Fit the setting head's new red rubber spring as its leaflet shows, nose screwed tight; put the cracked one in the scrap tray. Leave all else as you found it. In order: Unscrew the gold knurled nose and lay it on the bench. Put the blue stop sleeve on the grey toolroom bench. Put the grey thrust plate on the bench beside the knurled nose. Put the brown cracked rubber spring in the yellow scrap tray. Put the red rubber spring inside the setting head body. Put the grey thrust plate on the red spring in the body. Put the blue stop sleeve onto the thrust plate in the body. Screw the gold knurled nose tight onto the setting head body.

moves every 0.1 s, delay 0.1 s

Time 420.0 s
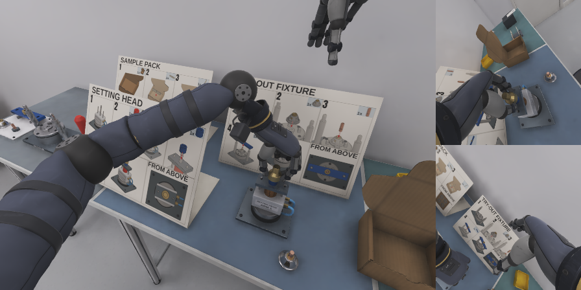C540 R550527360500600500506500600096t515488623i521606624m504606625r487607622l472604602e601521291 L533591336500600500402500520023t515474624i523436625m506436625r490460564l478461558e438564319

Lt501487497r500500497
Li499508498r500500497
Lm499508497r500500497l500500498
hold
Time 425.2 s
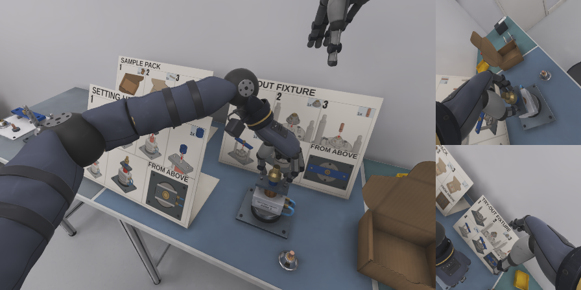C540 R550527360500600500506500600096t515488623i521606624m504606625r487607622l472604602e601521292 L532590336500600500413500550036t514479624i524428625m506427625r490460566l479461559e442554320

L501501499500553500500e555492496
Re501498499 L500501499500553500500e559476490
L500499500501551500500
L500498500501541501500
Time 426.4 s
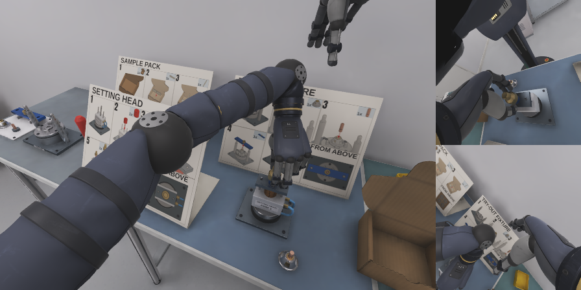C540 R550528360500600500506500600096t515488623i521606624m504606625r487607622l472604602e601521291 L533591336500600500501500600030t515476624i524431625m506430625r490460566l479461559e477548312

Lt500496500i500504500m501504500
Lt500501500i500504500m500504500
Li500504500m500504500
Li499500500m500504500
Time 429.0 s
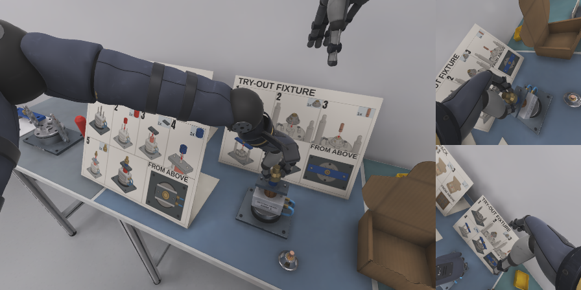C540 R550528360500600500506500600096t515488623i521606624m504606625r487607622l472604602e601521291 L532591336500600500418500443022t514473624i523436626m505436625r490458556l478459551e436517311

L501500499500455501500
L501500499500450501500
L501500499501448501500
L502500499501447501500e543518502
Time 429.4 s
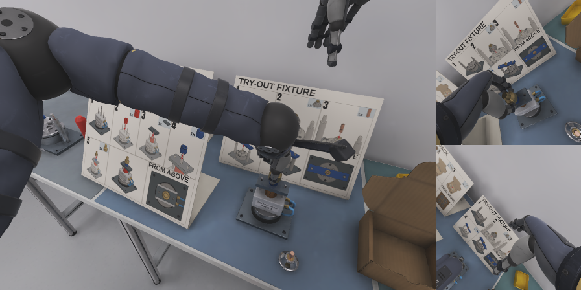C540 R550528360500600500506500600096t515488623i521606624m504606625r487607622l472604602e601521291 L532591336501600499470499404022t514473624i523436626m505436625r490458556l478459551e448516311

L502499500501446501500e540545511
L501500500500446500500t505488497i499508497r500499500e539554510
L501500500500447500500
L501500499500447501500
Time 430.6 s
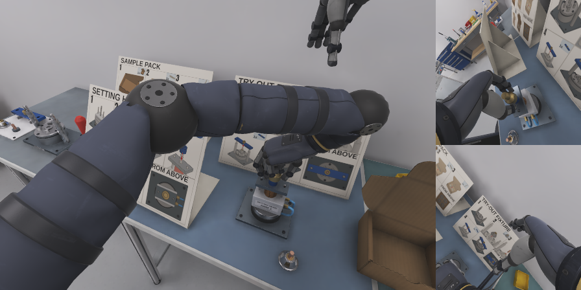C540 R550528360500600500506500600096t515488623i521606624m504606625r487607622l472604602e601521291 L532591336500600500595500469027t514476624i523433625m505434625r490457556l478458551e480534308

Lt500502500m501493500r500502504l501503503
L500500500500501500500m501495500r500502507l501502505e501497499
L500500500500510500500t501500500m501498500l500501503e495494501
L500500500500522500500l500500502e486499507
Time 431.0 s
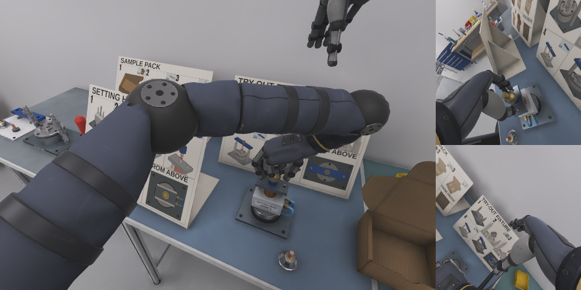C540 R550528360500600500506500600096t515488623i521606624m504606625r487607622l472604602e601521291 L532591336500600500595500469036t514479624i524428625m506427625r490459560l479461554e480534308

L499499500500535500500m500501500r500500502l500500502
L499500500500546500500r500500502e465496513
L499499500500552500500r500500502e459498514
L499500500500553500500l501500502e456504514
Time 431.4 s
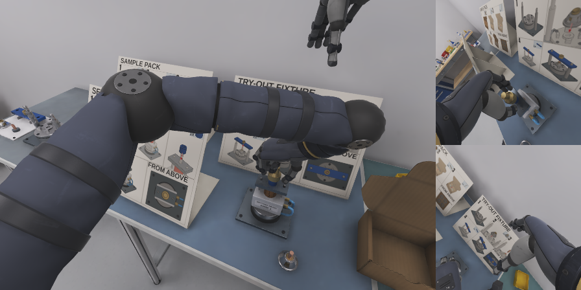C540 R550528360500600500506500600096t515488623i521606624m504606625r487607622l472604602e601521292 L532591336500600500561500420036t515479624i524428625m506428625r490459565l478461557e466532314

L500500499500553500500e453510513
L500500499500552500500
L499500500500552499500l500500501
L499500500500553499500
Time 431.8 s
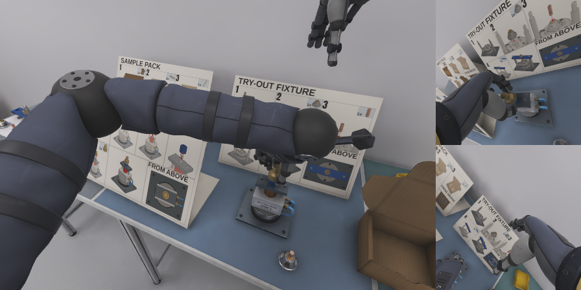C540 R550528360500600500506500600096t515488623i521606624m504606625r487607622l472604602e601521291 L533591336500600500495500400036t515479624i524428625m506428625r490459566l479461559e451535317

L499500500500551500500e459512501
L500500500499549500500
L501500501499546499500
L500500501499543499500
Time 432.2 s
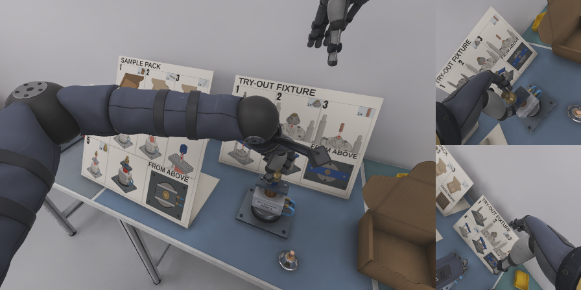C540 R550528360500600500506500600096t515488623i521606624m504606625r487607622l472604602e601521291 L532590336499600500426500432036t515479624i524428625m506428625r490459566l478461559e434540318

L500500501499542500500
L500500501500542500500
Re500499500 L500501500500543499500e513516503
L500500500500545500500
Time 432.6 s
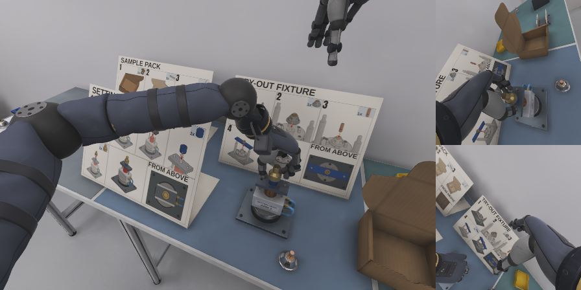C540 R550528360500600500506500600096t515488623i521606624m504606625r487607622l472604602e601521291 L532590336500600500400500498036t515479624i524428625m506428625r490459566l478461559e433550319

L500500500500548500500
L501501500500551500500
L501500500500553500500e553498498
Re500500500 L500500499500554501500e558480493
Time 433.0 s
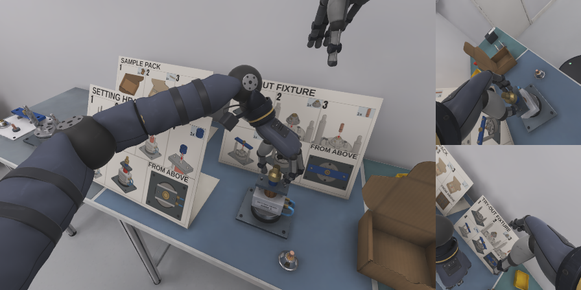C540 R550528360500600500506500600096t515488623i521606624m504606625r487607622l472604602e601521291 L532591336500600500419500558036t515479624i524428625m506428625r490459566l478461559e445555320

L500500500501553501500e561476487
L500499500501546500500
L500499500501535501500
L499499501501522501500
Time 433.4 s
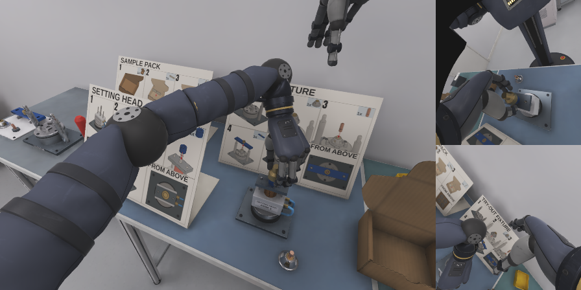C540 R550528360500600500506500600096t515488623i521606624m504606625r487607622l472604602e601521292 L532591336502600499481501598036t515479624i524428625m506428625r490459566l478461559e469548315

hold
L499500500501502501500
L499500500
Li500501500m500501500
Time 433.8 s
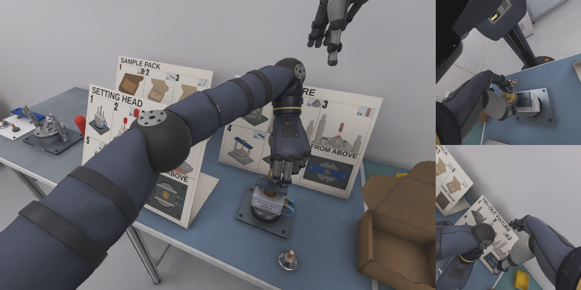C540 R550527360500600500506500600096t515488623i521606624m504606625r487607622l472604602e601521291 L532590336501600500501500600036t515479624i524428625m506428625r490459566l478461559e476548312

Lt500496500i500505500m500505500
hold
Li500505500m500505500
Lt500497500i500505500m500505500
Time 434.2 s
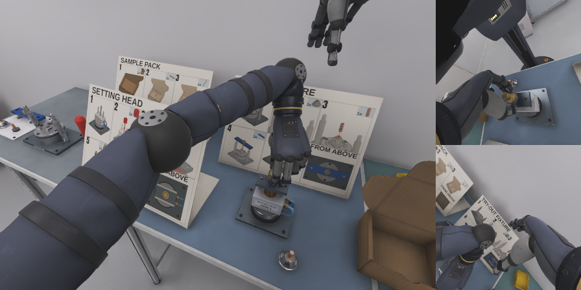C540 R550528360500600500506500600096t515488623i521606624m504606625r487607622l472604602e601521291 L532590336501600500501500600029t515476624i524432625m506432625r490459566l478461559e477548312

Lt500497500i500505500m500505500
Lt500501500i500501500m500501500
Lt500496499i500502499m500502499
Lt501490498i499504499m500504498r500500497l501500498
Lt501486497i499507498m500506497
Lr500500497l501499497
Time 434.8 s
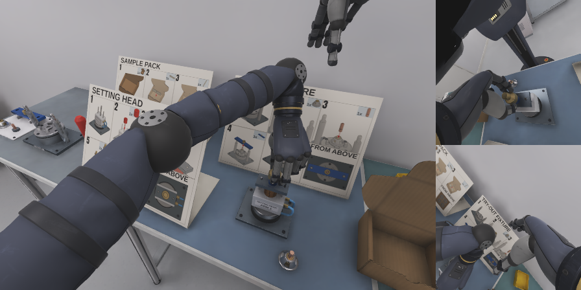C540 R550528360500600500506500600096t515488623i521606624m504606625r487607622l472604602e601521291 L532590336501600500501500600024t515474624i524434625m506435625r490459565l479461559e477547312

L500500500500493500500t501487497i499508498m500508498r500500497l501499497
L500500500500482500500
L499500500500469500500r500500497l500500498e461501515
L499500501500456500500m499507497r500500497l500500498
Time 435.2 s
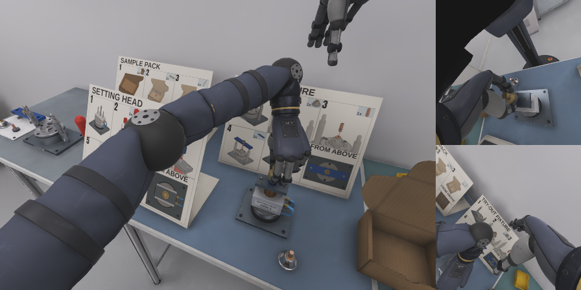C540 R550527360500600500506500600096t515488623i521606624m504606625r487607622l472604602e601521292 L532590336500600500488500599023t515473624i524435625m507435625r490459561l479460555e472548314

L499500501500449500500e437501513
L499500501500447499500t502486497r500499497l500499498
L499500500500447499500e444492503
L499500500500448499500
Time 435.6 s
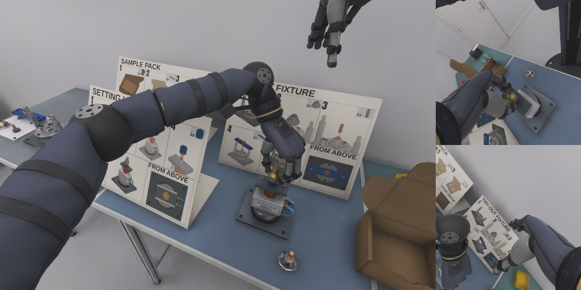C540 R550528360500600500506500600096t515488623i521606624m504606625r487607622l472604602e601521291 L532591336499600501426499567023t514473624i524435625m506435625r490459558l479460553e448549319

L500500500500451499500r500499498l500499499e464469494
L500500500500456499500e477458491
L500500500500460499500
L500500500500462499500
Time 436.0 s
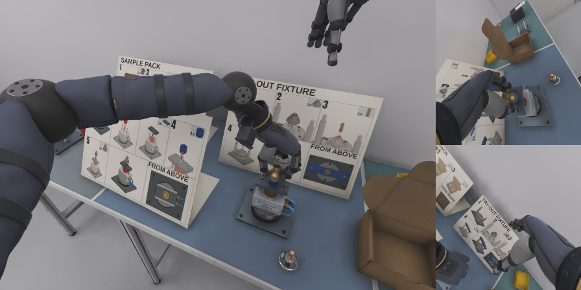C540 R550528360500600500506500600096t515488623i521606624m504606625r487607622l472604602e601521291 L532590336500600500400500501023t514473624i524436625m506435625r490458556l478459552e433536317

L500500500500463500500
L500500500500464500500t504486497r500499500
L500500500500463500500e516480493
L500500500500460500500e515500501
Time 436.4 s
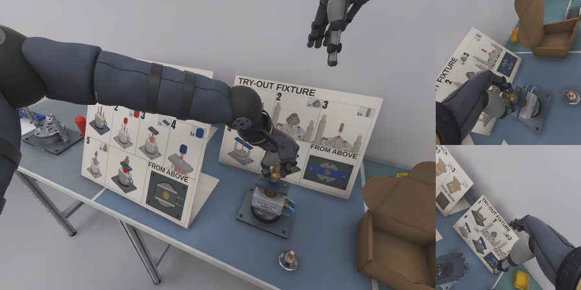C540 R550528360500600500506500600096t515488623i521606624m504606625r487607622l472604602e601521291 L532590336500600500418500442023t514473624i524435626m506435625r490457556l478458551e437517311

L500500500500457500500
L500500500500453500500
L501500499500448500500
L501500500500446500500e544511500
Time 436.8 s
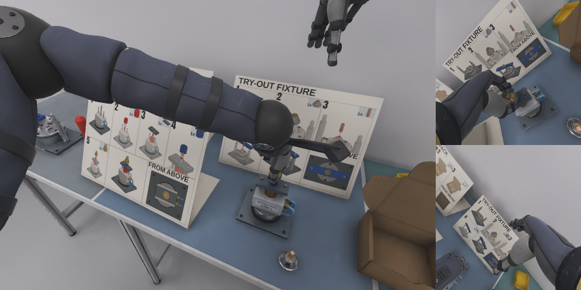C540 R550528360500600500506500600096t515488623i521606624m504606625r487607622l472604602e601521291 L532590336501600500462500407023t516473624i524435626m506436625r490457556l478458551e446516311

L501500500500447501500e540535509
L501500500500447500500e539552512
L501500500499446500500e540547505
L500500500499446500500
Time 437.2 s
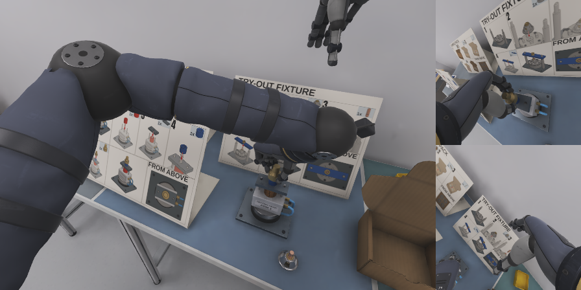C540 R550528360500600500506500600096t515488623i521606624m504606625r487607622l472604602e601521291 L532590336501600501540500408023t514474624i524436625m506436625r490457556l478458551e463528313

L500500499499450501500e537513489
L501500499499462501500e529499487
L500500500499475500500t503491498i499504499m500504499e520492489
L500500500500486500500t501498500i500501500m500501500
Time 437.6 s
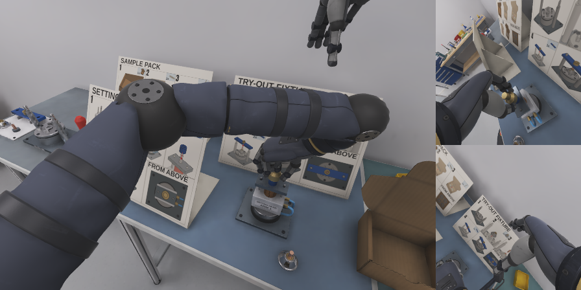C540 R550528360500600500506500600096t515488623i521606624m504606625r487607622l472604602e601521291 L532590336500600500590500456022t514473624i524436626m506435625r490457556l478458551e477535310

L500500500500493500500t500501500i500499500m500499500
Lt500503500i500498500m500498500
Lt500504500i500497500m500497500
Lt500505500i500494500m500495500r500500501l500500501
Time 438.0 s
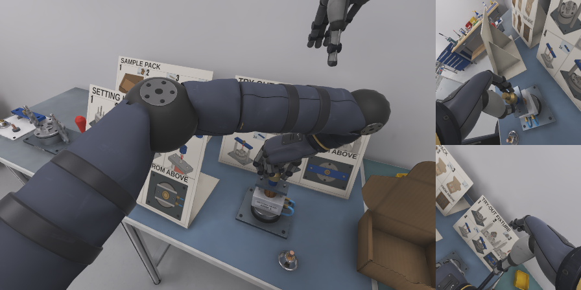C540 R550528360500600500506500600096t515488623i521606624m504606625r487607622l472604602e601521291 L532590336500600501595500469026t514475625i524434626m506434626r490457556l478458551e480534308

Lt501503500i500494500m500495500r500503503
Lr500502506l501502505
Lr500501504l500501503
L500500500499509500500r500500503
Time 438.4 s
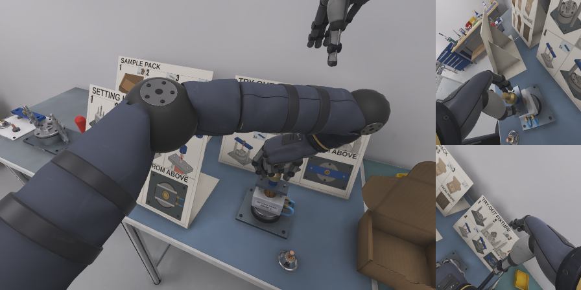C540 R550528360500600500506500600096t515488623i521606624m504606625r487607622l472604602e601521291 L532590336500600501595500469036t515479625i524428626m506428626r490459559l478459553e480534308

L500500500499520500500r500500502l501502503e487498506
L500500500500534500500l501502503
L499500500500546500500t500499500r500500502e466494512
L499499499500552499500r500500502l500500502e458500515
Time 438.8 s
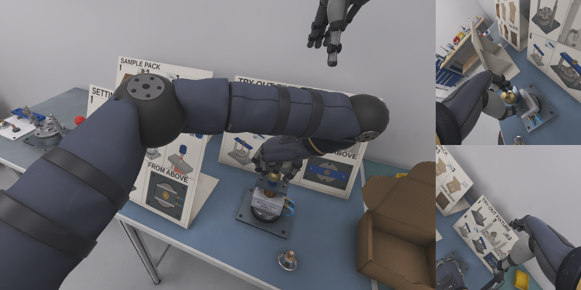C540 R550528360500600500506500600096t515488623i521606624m504606625r487607622l472604602e601521291 L532591336500600500576500435036t515479625i524428626m506428626r490459563l479462558e471532312

L499500499500552499500e455505515
L499500500500552500500r500500502e453510513
L500500500500553500500
L500500500500553500500
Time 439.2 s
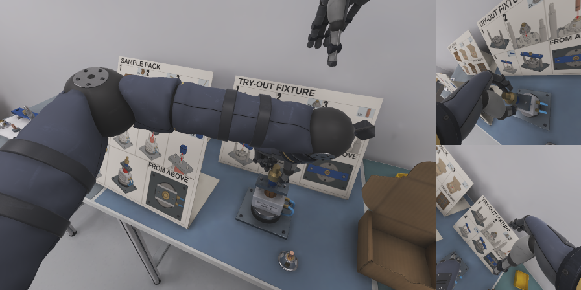C540 R550528360500600500506500600096t515488623i521606624m504606625r487607622l472604602e601521291 L532590336500600500517500401036t515478625i524428626m506428626r490459565l479461559e456534316

L500500500500552499500
L499500500500551499500e459511501
L499500500500549500500
L500500500500547500500
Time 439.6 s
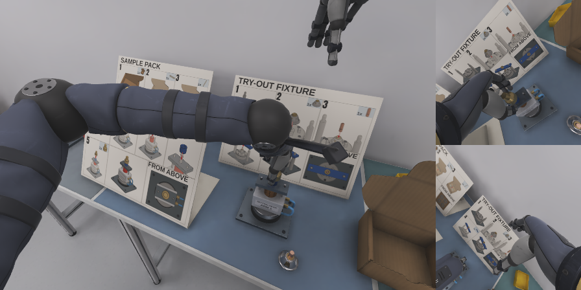C540 R550527360500600500506500600096t515488623i521606624m504606625r487607622l472604602e601521291 L532590336500600500442500419035t515478625i524428626m506428626r490459566l479461559e437538318

L501501501499544499500
L500500501499542499500
L500500501499542500500
Re500499500 L500501501499542500500e513516503
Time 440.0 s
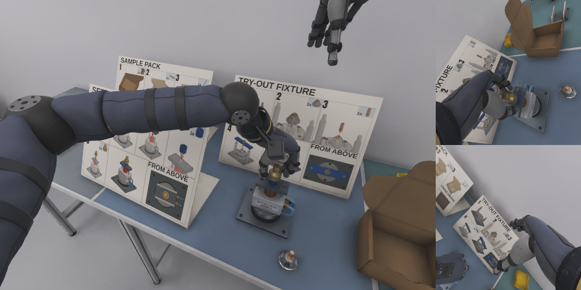C540 R550527360500600500506500600096t515488623i521606624m504606625r487607622l472604602e601521291 L532590336500600501404500473035t515478625i524428626m506428626r490459566l479461559e430546318

L500501500500545500500
L500500500500548500500
L501500500500551500500
L501500500500553500500e552499498
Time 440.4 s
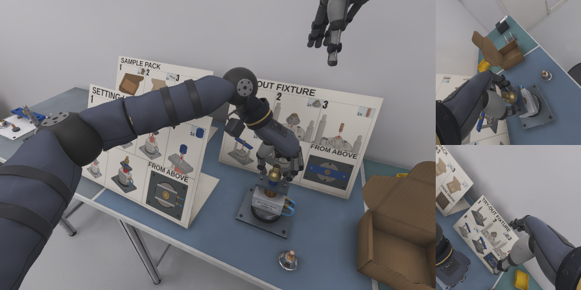C540 R550528360500600500506500600096t515488623i521606624m504606625r487607622l472604602e601521291 L532590336500600500408500540035t515478625i524428626m506428626r490459566l479461559e439554320

Re500500500 L501501499500553500500e556482494
L500500500501553501500e562476488
L500499500501547501500
L500499499501537501500
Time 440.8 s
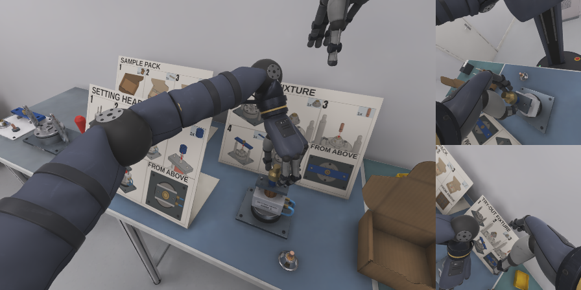C540 R550528360500600500506500600096t515488623i521606624m504606625r487607622l472604602e601521291 L532590336501600500464501593035t515478625i524428626m506428626r490459566l479461559e463549317

L499499500501523501500
L498499501501510501500
hold
L499500500
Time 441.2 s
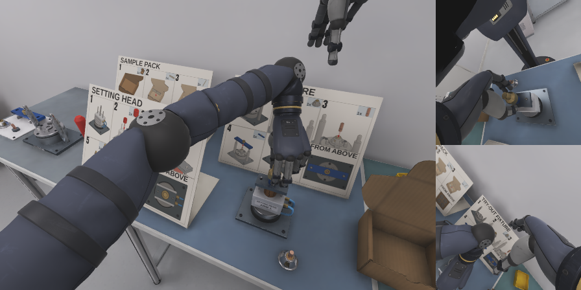C540 R550527360500600500506500600096t515488623i521606624m504606625r487607622l472604602e601521291 L532590336501600499501501600035t515478625i524428626m506428626r490459566l479461559e476547312

hold
Lt500494500i500506500m500506500
hold
Li500506500m500506500
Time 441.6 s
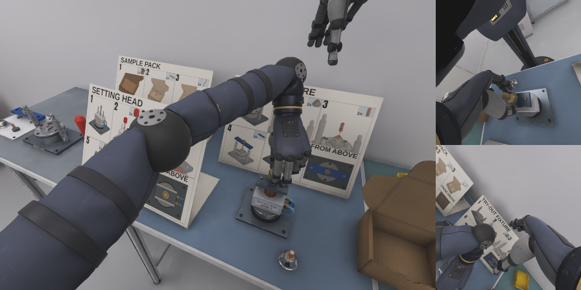C540 R550527360500600500506500600096t515488623i521606624m504606625r487607622l472604602e601521291 L532590336500600500501500600030t515476625i524430626m506431626r490459566l479461559e476547312

Lt500500499i500507500m500506500
Li500506500m500506500
Lt500496499i499502499m500502499
Lt501489498i499503498m500503498r500500499l500499499
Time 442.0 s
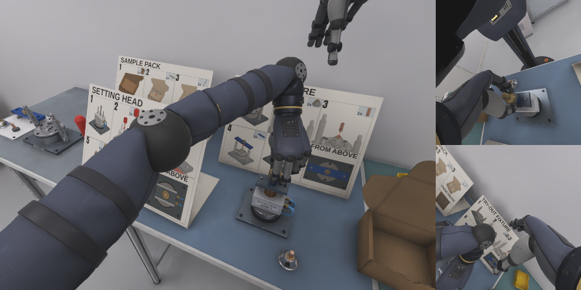C540 R550527360500600500506500600096t515488623i521606624m504606625r487607622l472604602e601521291 L532590336500600500501500600025t515475624i524435626m506435626r490459566l479461559e476547312

Lt502483497i499505498m500504497r500500497l501500497
L500500501500494500500t502483496i499507498m500506497
L500500500500484500500t502485496m500507497r500500497l501499497e480498508
L500500500500470500500r500500497l501500497
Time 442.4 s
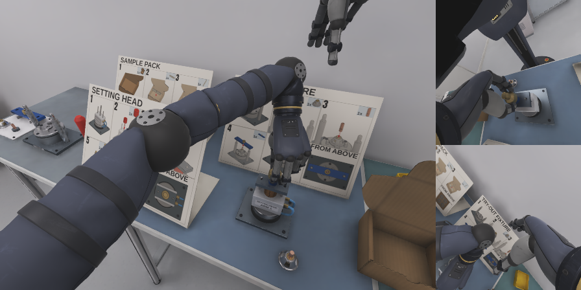C540 R550527360500600500506500600096t515488623i521606624m504606625r487607622l472604602e601521291 L532590336500600500497500600022t515472624i524435626m506435625r490459563l479461557e475547313

L499500500500457500500
L499500500500449499500i498508497r499500497l500500498
L500500500500447499500e436498508
L500500500500447499500r500499497l500499498
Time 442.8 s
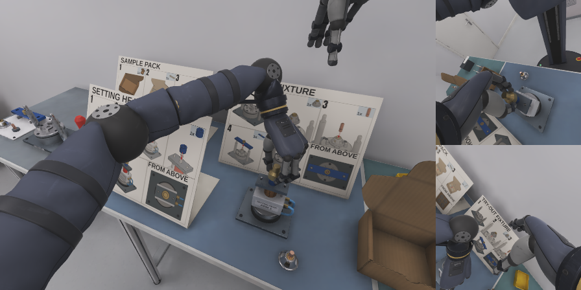C540 R550528360500600500506500600096t515488623i521606624m504606625r487607622l472604602e601521291 L532590336499600501442499582022t515472624i524435625m506435625r491460560l480461554e455549319

L500500500500448499500e451482498
L500499500500451499500e462470494
L500499500500456499500i499508499r499499498l500499499
L500500500500460499500e489459490
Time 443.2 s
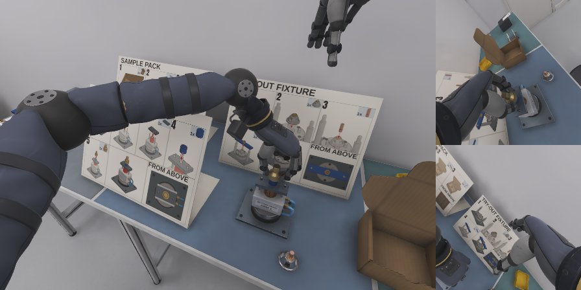C540 R550528360500600500506500600096t515488623i521606624m504606625r487607622l472604602e601521291 L532590336499600500402499518022t515472624i524435625m506435625r491459558l479460552e435541318

L500500500500462499500
L500500500500463500500
L500500500500464500500i499508497r500499499l500499499
L500500500500463500500e516479492
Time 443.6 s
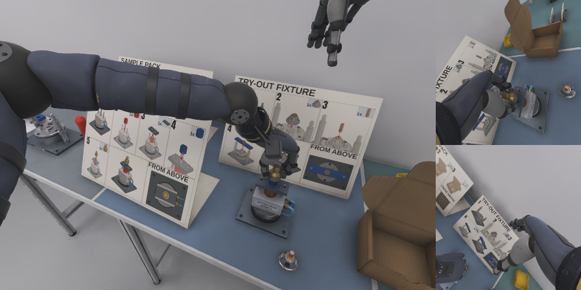C540 R550528360500600500506500600096t515488623i521606624m504606625r487607622l472604602e601521291 L532590336500600500411500455022t515472624i524435626m506435625r490458556l479459551e435518312

L500500500500461500500e515500501
L500500500500458500500
L500500500500452500500
L501500500500448500500
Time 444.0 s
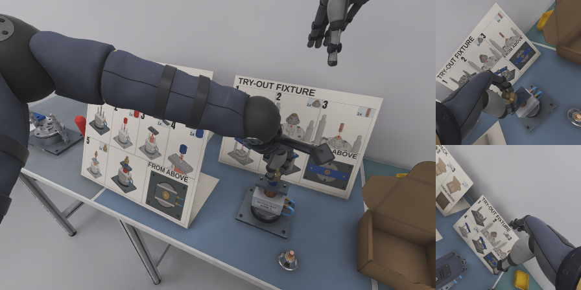C540 R550528360500600500506500600096t515488623i521606624m504606625r487607622l472604602e601521291 L532590336500600500444500417022t515472624i525435625m506435625r490457556l478458550e441517311

L501499500500447500500e543510500
L501499501500447500500e539533508
L500500501500447500500e538549511
L500500501499446500500e537548506
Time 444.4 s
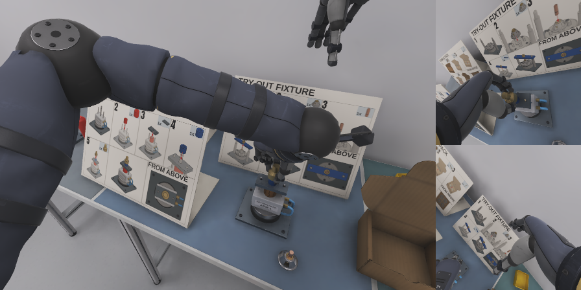C540 R550528360500600500506500600096t515488623i521606624m504606625r487607622l472604602e601521291 L532590336500600500529500404022t514473624i524435625m506435625r490457556l478458550e462527313

L500500500499446500500
L500500500500449500500e537512489
L500500500500461500500e529498487
L500499500500474500500t502490498i499505499m500505498e519493489
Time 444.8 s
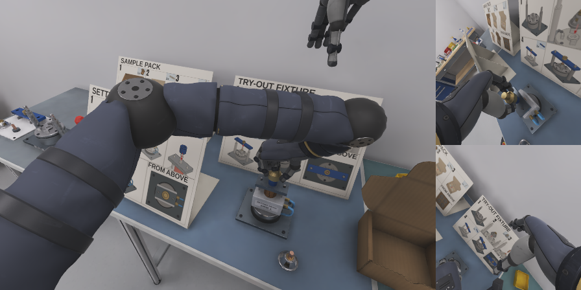C540 R550528360500600500506500600096t515488623i521606624m504606625r487607622l472604602e601521291 L532590336500600501587500451022t514473624i524436625m506435625r490457556l478458550e477535310

L500499500499485500500t501497500i500501500m500502500
L500500500499493500500t500501500i500499500m500499500e505497496
Lt500502500i500498500m500498500
Lt500503500i500497500m500497500
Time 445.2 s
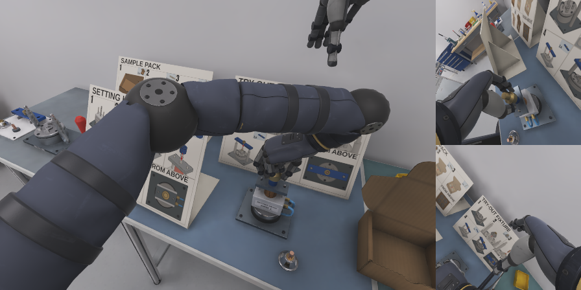C540 R550528360500600500506500600096t515488623i521606624m504606625r487607622l472604602e601521291 L532590336500600500595500469025t514474624i525434625m506434626r490457556l478458550e480533308

Lt500504500i500495500m500495500
Lt501503500i499495500m500495500r500503503l500501501
Lr500502506l501502505
Lt501501500r500501505l501503505
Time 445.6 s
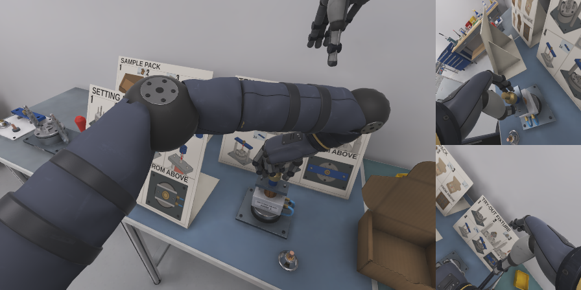C540 R550528360500600500506500600096t515488623i521606624m504606625r487607622l472604602e601521291 L532590336500600500595500469033t514478624i525430625m506429626r490458556l478458551e480533308

L500500500500507500500r500500507l501502506
L499500500500518500500e487499506
L499499500500531500500r500500504l500500503
L500500500500544500500r500500502e468495512
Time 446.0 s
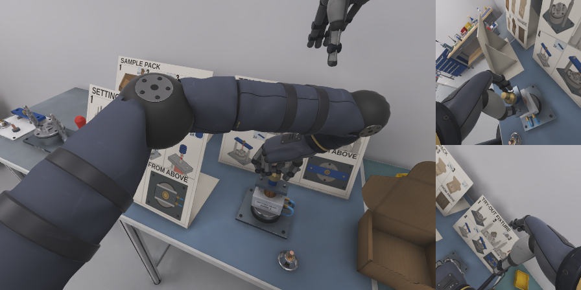C540 R550528360500600500506500600096t515488623i521606624m504606625r487607622l472604602e601521291 L532590336500600500590500457035t515478624i524428625m506428626r490460564l479461557e478532309

L499500499500552500500l500500501e461500515
L499500499500553499500l500500501
L500499500500553499500e452511514
L500499500500553500500
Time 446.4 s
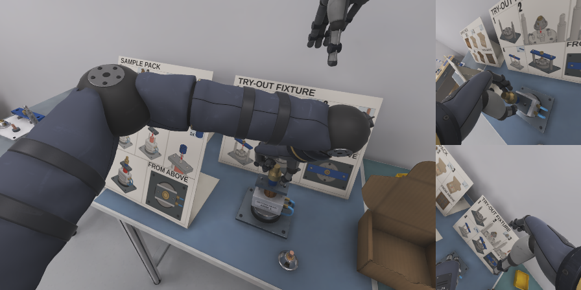C540 R550528360500600500506500600096t515488623i521606624m504606625r487607622l472604602e601521291 L532590336500600500539500408035t515478624i524428625m506428626r490460566l478461559e462532315

L499501500500553500500
L499500500500554500500
L500500499500552499500e457513502
L500500500500549499500
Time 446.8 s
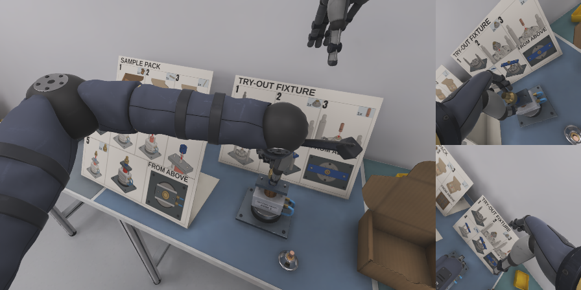C540 R550528360500600500506500600096t515488623i521606624m504606625r487607622l472604602e601521291 L532590336499600500460500409035t515478624i524428625m506428626r490460566l478461559e441537318

L500500500499546500500
L500501501499543500500
L500500501499541499500
L500500501499542499500
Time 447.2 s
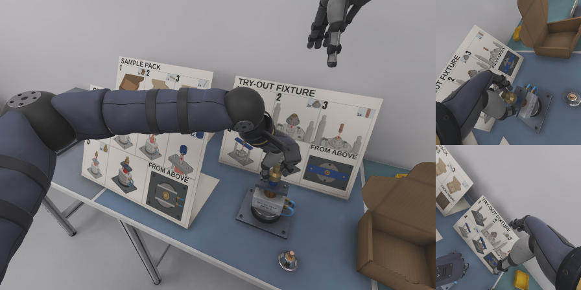C540 R550528360500600500506500600096t515488623i521606624m504606625r487607622l472604602e601521291 L532590336499600501410500457035t515478624i524428625m506428626r490460566l478461559e430544318

L500500501500543500500e512518502
L500501500500544500500e520515502
L501500500500548500500
L501500500500552500500e543510501
